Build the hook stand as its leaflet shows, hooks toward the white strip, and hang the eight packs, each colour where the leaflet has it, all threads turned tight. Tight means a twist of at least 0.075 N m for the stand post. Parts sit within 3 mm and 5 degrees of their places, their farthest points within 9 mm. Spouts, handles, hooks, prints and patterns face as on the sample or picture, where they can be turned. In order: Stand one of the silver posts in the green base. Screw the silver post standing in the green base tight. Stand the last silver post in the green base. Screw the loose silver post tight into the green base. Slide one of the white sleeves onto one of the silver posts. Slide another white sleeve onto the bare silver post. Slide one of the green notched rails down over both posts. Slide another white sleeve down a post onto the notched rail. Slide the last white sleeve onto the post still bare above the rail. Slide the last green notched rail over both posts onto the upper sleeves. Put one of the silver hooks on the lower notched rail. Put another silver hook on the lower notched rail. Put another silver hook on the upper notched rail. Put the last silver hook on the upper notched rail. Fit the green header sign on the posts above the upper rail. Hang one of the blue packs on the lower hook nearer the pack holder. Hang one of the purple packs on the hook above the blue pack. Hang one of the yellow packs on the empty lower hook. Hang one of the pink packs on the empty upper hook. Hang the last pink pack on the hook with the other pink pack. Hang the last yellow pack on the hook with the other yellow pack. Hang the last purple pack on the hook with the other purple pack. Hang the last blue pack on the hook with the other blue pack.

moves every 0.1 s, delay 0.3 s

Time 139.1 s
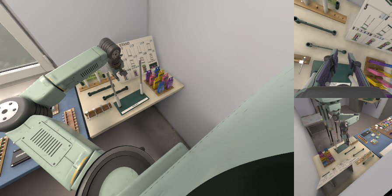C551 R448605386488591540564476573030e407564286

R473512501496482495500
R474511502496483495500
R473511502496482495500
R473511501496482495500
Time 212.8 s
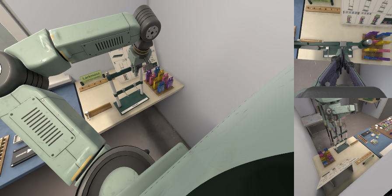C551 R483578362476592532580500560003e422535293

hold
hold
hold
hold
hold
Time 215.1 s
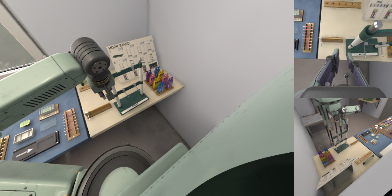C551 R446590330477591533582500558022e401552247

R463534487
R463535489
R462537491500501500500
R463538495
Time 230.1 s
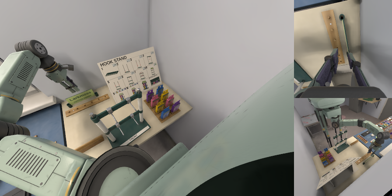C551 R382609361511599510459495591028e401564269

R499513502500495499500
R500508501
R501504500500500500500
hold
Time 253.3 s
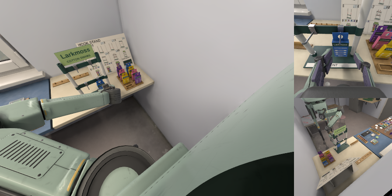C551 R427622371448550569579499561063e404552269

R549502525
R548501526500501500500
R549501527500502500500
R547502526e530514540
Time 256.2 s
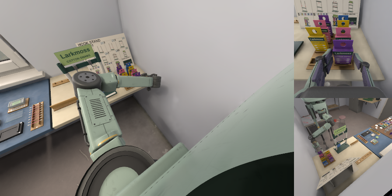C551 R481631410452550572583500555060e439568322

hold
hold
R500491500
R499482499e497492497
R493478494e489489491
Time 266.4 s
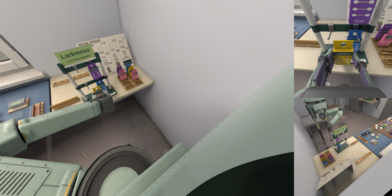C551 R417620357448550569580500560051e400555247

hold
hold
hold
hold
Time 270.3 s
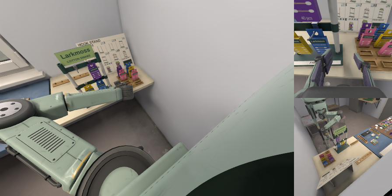C551 R443623381450550570581499558063e406562282

R540501535
R538502534
R537503534500501500500
R535504532500502500500e530511528
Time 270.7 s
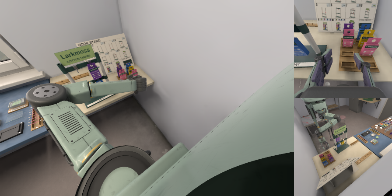C551 R461623396451550571582500557063e417566302

R528505527
R517505520
R506504513
R500504507
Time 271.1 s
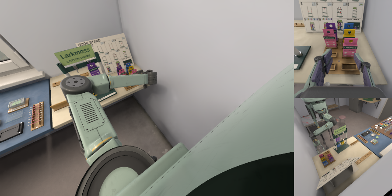C551 R476624410452551571583500556063e431569317

hold
hold
hold
hold
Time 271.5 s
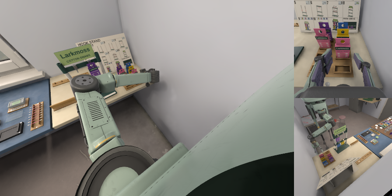C551 R479626415452550572583500556063e437571321

hold
R496504505
R493507509500501500497
R491510512
R491510513
R492509513
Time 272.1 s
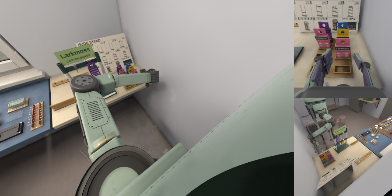C551 R478626415452550572583500556063e436572321

R493507510
R496504506
hold
hold
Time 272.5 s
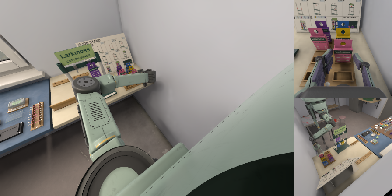C551 R474630421453550572584500555060e437574321

R500500499500500501489
hold
hold
hold
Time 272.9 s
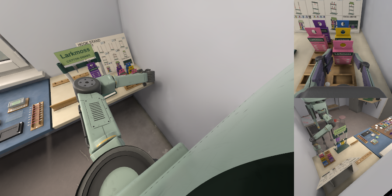C551 R473631422453550572584500555060e437574321

hold
hold
R500491500
R500483499
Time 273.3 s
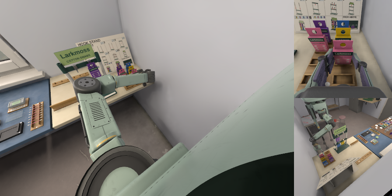C551 R473631422452550572584501555051e437574321

R495480494
R488483487
R479481477500499500500
R474478468e470486473
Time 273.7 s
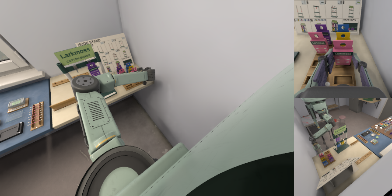C551 R473627422452550572584500555051e437572321

R471474464501499500500
R471475463
R470474461500499500500
R471475461499498500500
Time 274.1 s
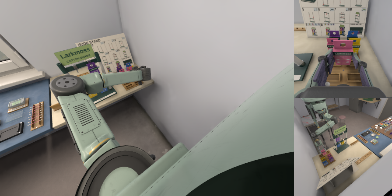C551 R464618411452550572583500555051e427566313

R470474461
R471476462e478484455
R469476461500498500500e479485451
R469478462e483487450
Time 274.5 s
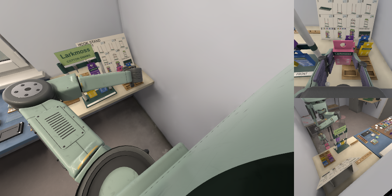C551 R452607395451550572582500557051e415557297

R467480462500498500500
R465481461
R464483463500499500500
R462485463500498500500
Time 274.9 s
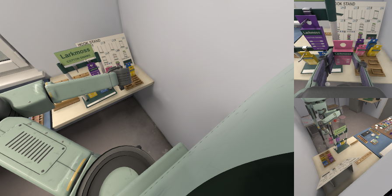C551 R439597378450550571582500558051e406551276

R462488466
R462490469e502503444
R467493477500499500500e503505457
R476496487e503504474
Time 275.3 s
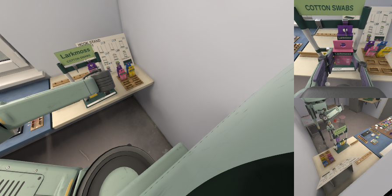C551 R424591362448550570580500560051e402547251

R485498497
R492499502
R497500503500499500500
hold
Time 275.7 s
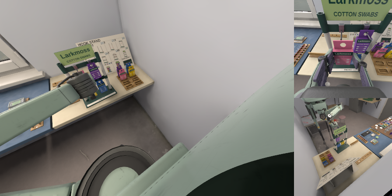C551 R411588354448550569580500560051e403548231

hold
hold
hold
R497501504
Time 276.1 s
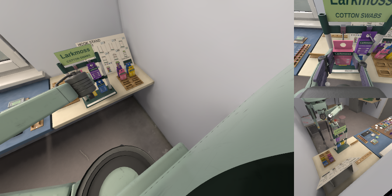C551 R410588355447550569579500561051e403548231

R493501509
R491502512
R491503512
R489502514
R488501515
R490502513
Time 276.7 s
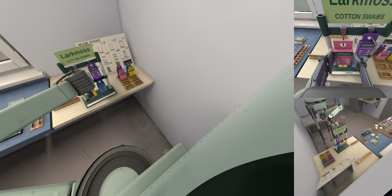C551 R408588358447550569579500561051e403549234

R493504509
R496503505500500501500
hold
hold
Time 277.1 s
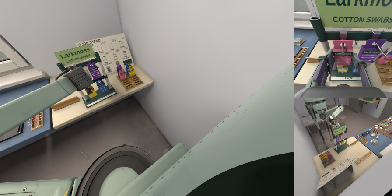C551 R403589364447550569579500561051e402550238

hold
R500500500500500500506
hold
hold
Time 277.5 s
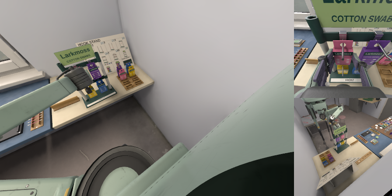C551 R402590365447550569579500561051e401550239

hold
hold
hold
R506499492
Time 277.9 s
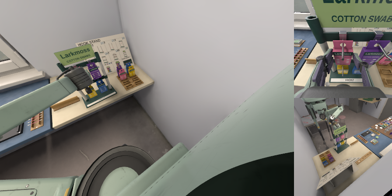C551 R402590365447550569579500561057e402550239

R512498485
R515498483
R516499488500500499506
R521503500499500499500
R527507513498501499500
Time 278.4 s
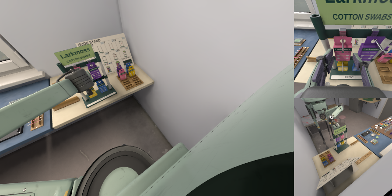C551 R405589361447550569579500561057e402550237

R535512524498501499500
R540515529498501499500e500503555
R541516531498501499500e502506557
R540517532498501498500
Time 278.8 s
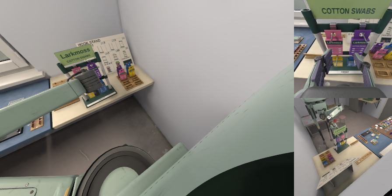C551 R415591363448551568580500560063e402548241

R539518533498501498500
R537520533497502498500
R535522535497502498500
R532523537497502498500
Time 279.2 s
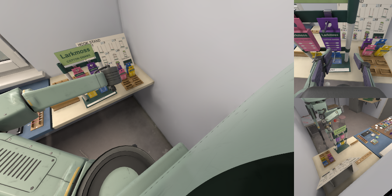C551 R432598376450554568581500559063e403550265

R528524539497502498500
R523526540497502497500e519521540
R516527542497501497500e518523535
R510527542498501497500
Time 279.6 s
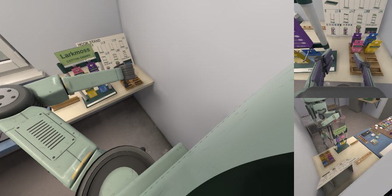C551 R447608391453559566582501557063e410554287

R503523534498502498500
R498518526
R495511515499501499500
R496506508
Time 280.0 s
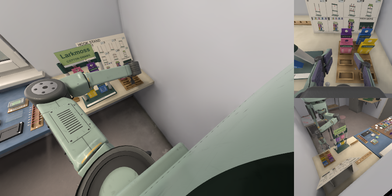C551 R453619409456563564583500556063e419562303

hold
hold
R499500500
hold
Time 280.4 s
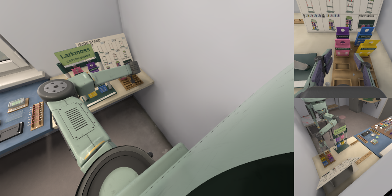C551 R452624415458565563583500555063e422566307

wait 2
R497504503
R494509507501500500497
R492512511
R492512512
R493511511
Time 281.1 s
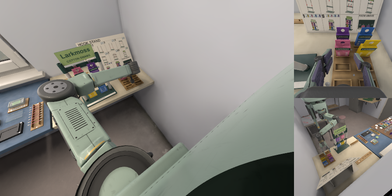C551 R451624415458565564583500555063e422567307

R495509509
R497505504
hold
R499500500
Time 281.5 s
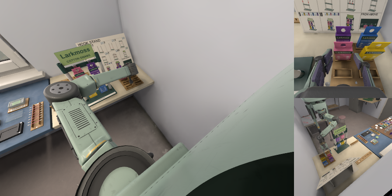C551 R448629420458564564583500555060e423570309

R500500500500500500489
hold
R500500500
hold
